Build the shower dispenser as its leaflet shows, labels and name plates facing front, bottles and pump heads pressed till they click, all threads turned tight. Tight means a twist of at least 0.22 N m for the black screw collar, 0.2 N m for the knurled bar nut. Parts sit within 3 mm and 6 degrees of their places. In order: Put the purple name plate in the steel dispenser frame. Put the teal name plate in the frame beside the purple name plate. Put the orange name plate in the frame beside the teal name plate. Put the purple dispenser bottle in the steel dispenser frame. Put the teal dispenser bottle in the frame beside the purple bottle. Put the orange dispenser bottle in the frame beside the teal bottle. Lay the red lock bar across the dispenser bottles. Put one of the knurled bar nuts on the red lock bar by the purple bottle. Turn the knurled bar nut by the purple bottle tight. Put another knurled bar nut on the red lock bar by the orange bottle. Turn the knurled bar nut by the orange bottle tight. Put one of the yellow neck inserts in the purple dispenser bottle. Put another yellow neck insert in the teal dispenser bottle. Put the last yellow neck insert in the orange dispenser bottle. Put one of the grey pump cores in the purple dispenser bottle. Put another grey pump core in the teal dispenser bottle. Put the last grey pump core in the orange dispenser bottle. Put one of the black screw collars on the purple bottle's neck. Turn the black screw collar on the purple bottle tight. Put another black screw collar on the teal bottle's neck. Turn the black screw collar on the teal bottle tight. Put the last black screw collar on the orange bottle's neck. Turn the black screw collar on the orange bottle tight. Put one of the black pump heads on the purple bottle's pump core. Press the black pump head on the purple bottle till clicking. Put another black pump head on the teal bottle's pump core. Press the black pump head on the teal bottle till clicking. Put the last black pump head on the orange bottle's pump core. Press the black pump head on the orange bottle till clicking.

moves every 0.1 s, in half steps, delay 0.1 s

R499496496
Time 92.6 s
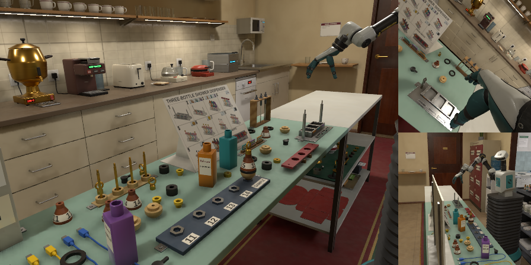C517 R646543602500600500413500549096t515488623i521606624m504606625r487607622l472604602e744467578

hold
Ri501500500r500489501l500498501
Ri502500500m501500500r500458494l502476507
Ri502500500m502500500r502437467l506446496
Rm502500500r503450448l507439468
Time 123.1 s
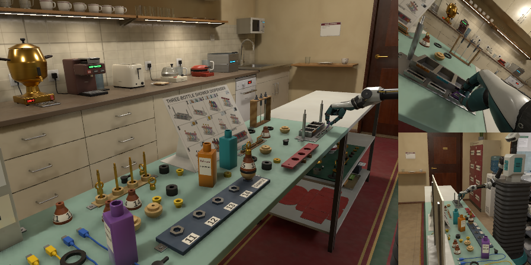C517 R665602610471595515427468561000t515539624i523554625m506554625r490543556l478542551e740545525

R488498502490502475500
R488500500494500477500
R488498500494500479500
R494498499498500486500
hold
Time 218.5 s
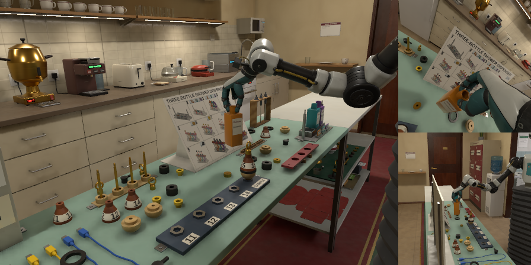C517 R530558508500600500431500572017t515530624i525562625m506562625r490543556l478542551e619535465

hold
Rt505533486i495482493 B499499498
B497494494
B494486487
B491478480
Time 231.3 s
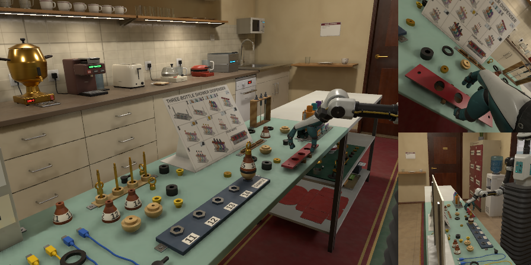C517 R600602521499600501422498562061t515508624i524585626m506585626r490540566l478539559e687553463

R498498498
hold
hold
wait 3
R500512498
R502524500
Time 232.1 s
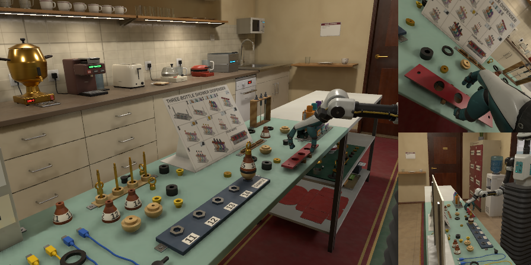C517 R600603521499600501422498562061t515508624i524585626m506585626r490540566l478539559e687553463

R502530500
R500524500
hold
R500502498
hold
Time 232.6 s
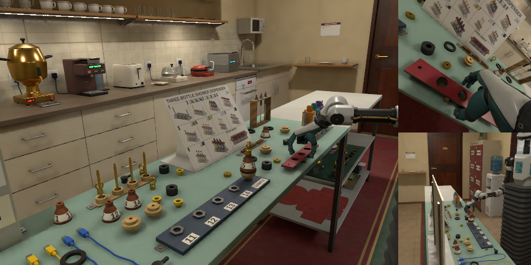C517 R600608521499600501422498562061t515508624i524585626m506585626r490540566l478539559e686553462

R500498498
hold
Rt500506500i500497500m500495500
hold
Ri500496500m500495500
Rt500504500i500496500m500495500
Rt500504500i500496500m500494500
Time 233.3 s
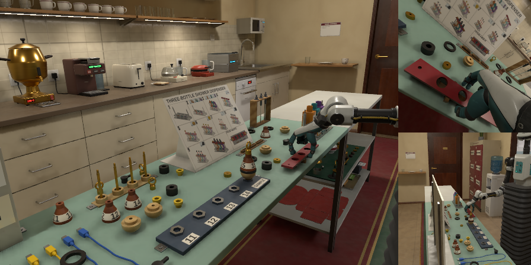C517 R600608521499600501422498562050t515514624i524581626m506579626r490540566l478539559e686553462

Rt500504500i500495500m500494500
Rt500504500i500495500m500494500
Rt500504500i500494499m500500499
Rt500499500i500494499
Rt499500500i500499500m500498499
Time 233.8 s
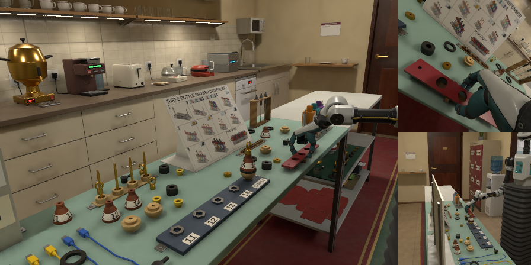C517 R600608521499600501422498562042t515518625i524574625m506575625r490540566l478539559e686553462

Rt501514497i499493499m500491498r500500499l501500499
Rt502528493i499488497m499485496r500500497l501500497
Rt503536488i498483495m499482494
Rt503535489i498483496r500500497l501500497
Rt503535489i498483496m500482494r500500497l501500498
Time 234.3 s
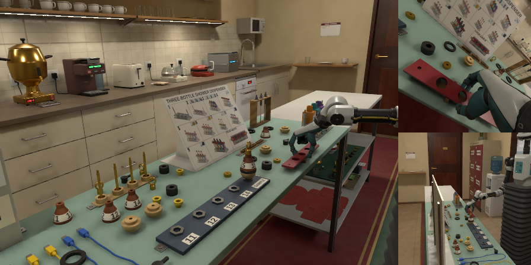C517 R600608521499600501422498562038t515520624i523573625m506573625r490540563l479539556e686553462

Rl500500498
R500484498r500500497l500500498
R500464498
R500436502r500501497l500501498
R501410508
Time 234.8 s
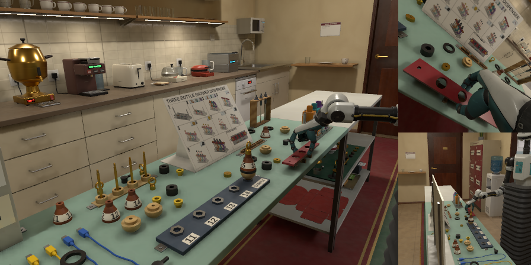C517 R600602521499600501422498562038t515519624i523572625m507572625r490540559l479540553e688553463

R507396521
R515396544r500501498l500501499
R525408567
R532422586
R537434593t504536488r499502499l500501499
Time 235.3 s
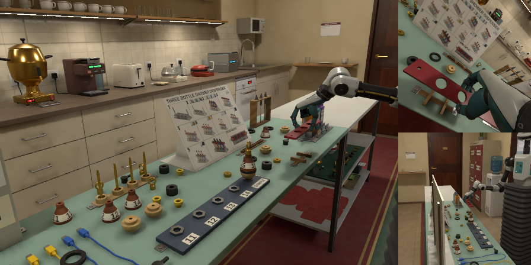C517 R605580534499600501422498562038t515519624i523572625m507572625r490542556l478541552e696544484

R540438597
R540442597
R542444598
R545450600
R547456602
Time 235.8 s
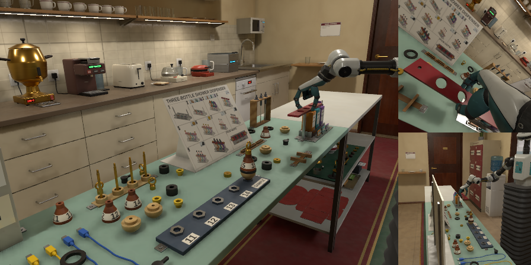C517 R615567559499600501422498562038t516520624i523572625m507572625r490543556l478542551e709516511

R551464603
R553470603
R557480602
R561488603
R565496601
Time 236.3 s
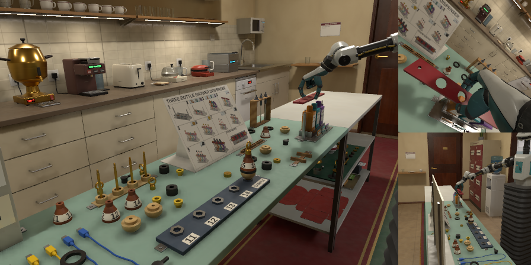C517 R629562586499600501422498562038t516520624i523572625m507572625r490543556l478542551e710495521

R564498597
R556508584
R545522566
R529536540
R512538514
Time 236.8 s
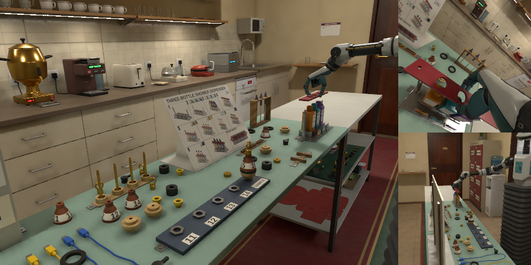C517 R641567606498600500422498562038t516520624i523572625m507572625r490543556l478542551e699506521

R502530500
hold
hold
hold
hold
hold
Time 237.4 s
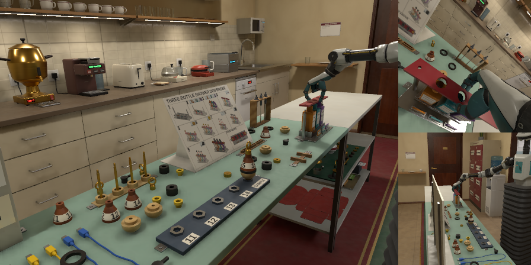C517 R641571606499600501422498562038t516520624i523572625m507572625r490543556l478542551e696509520

hold
R501492494
hold
R501492494
Rt502535488
hold
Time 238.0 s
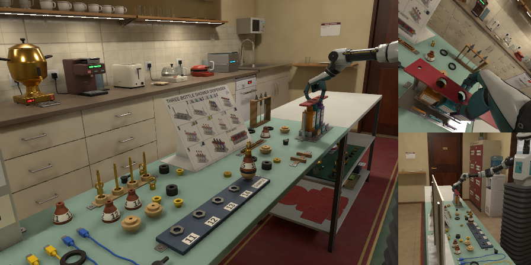C517 R642571606499600501422498562038t515520624i523572625m507572625r490543556l478542551e696509520

hold
hold
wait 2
R501498496
R501504496502500498500
R501506496
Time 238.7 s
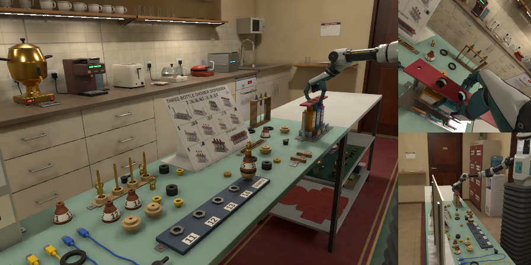C517 R642572606499600501422498562038t515520624i523572625m507572625r490543556l478542551e696509520

R501504496
R501502496
R499504496
R499504496
R499502496
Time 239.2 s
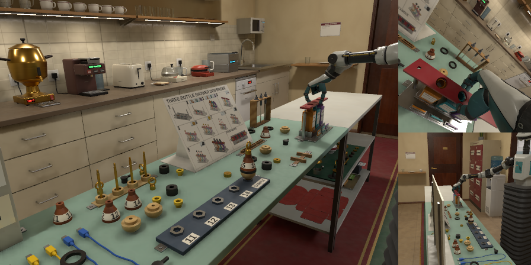C517 R642574606499600502422499562038t515520624i523572625m507572625r490543556l478542551e694511519

hold
hold
R501494494
hold
hold
R501502496
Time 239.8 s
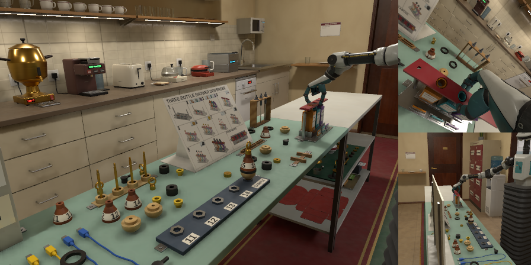C517 R642575606500600502422499562038t515520624i523572625m507572625r490543556l478542551e694511519

R499510496
R499516496
R499514494
R501510496
R501504496
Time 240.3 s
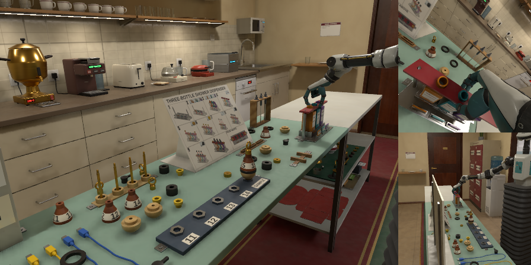C517 R642579606500600501422499562038t515520624i523573625m507573625r490543556l478542551e691513518

R501500496t503535488i499484496m499481493
hold
hold
Rt501518496i499492498m499490497
Rt499500500i499500500m500499500
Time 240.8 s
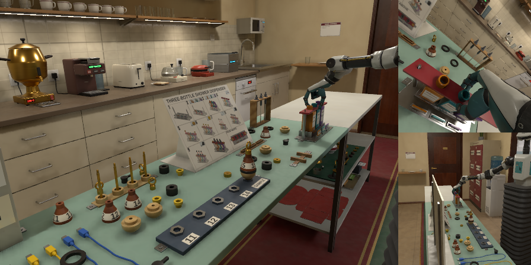C517 R642580606499600502422498562038t515519624i524573625m507573625r490543556l478542551e690513518

Rt500498500i500502500m500502500
Rt500497500i500504500m500504500
Rt500491499i500510500m500511500r500499502l500499501
R499496494t500492500m500510500r501497503l501497503
R499496494t500496500i500505500m500505500r500499505l501498506
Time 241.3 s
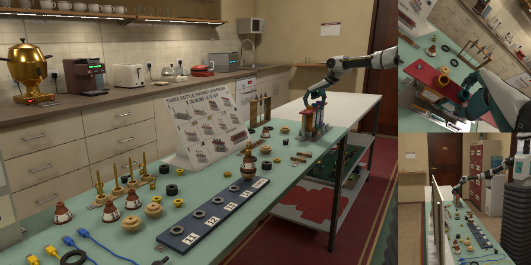C517 R642580606500600502422499562056t515511624i524582625m507582625r490542557l478541552e690513518

Rr500499503l501498505
R501484496t500502500i500499500r500501505l500500502
R501466496500498500500r500499505l500500502
R497444492502496500500
R487426484500492500500r500500502
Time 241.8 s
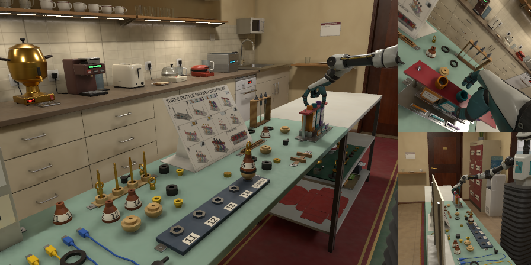C517 R641573606500600502421498561056t515511624i524582625m507583625r490540565l478539558e694511519

R468430465500488500500r500500501l501500502
R444452444500486500500
R428482429498484500500
R419500424498482500500
R419514424498482500500
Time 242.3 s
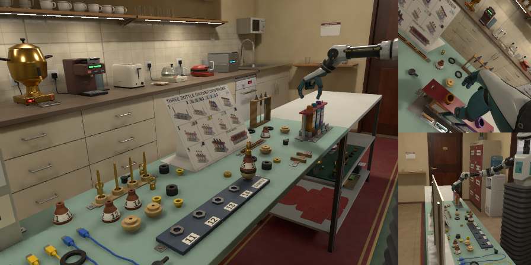C517 R626566592500600502413499550056t515511624i524582625m507583625r490540566l479539559e700509519

R419518424500482500500
R419516424500482500500
R421516424500482500500
R426514429498484500500
R433514438500486500500
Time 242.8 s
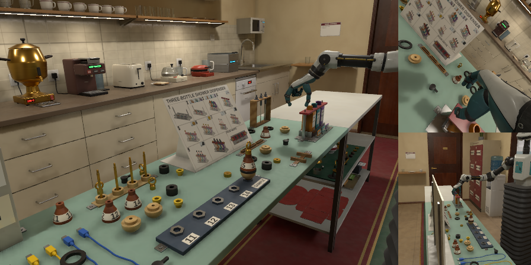C517 R609571575500600501407499538056t515511624i524582625m507583625r490540566l479539559e691522512

R443510447500488500500
R454508457500492500500
R469504469
R485500484500498500500
R497498494
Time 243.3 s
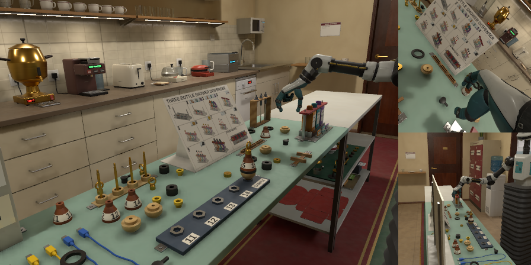C517 R598573566500600501405499532056t515511624i524582625m507583625r490540566l479539559e683529507

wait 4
R502498498
hold
hold
hold
B500500503
R500496498 B500500513
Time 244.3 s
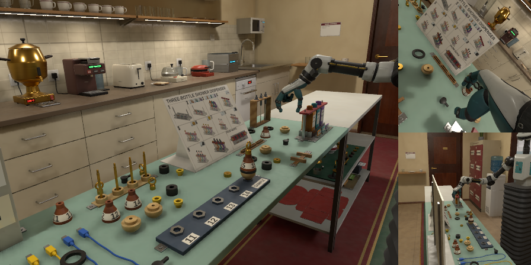C517 R599574566500600501405499532056t515511624i524582625m507583625r490540566l479539559e682529507

B500500528
B500500544
R498498498 B500500556
B500500566
B500500572
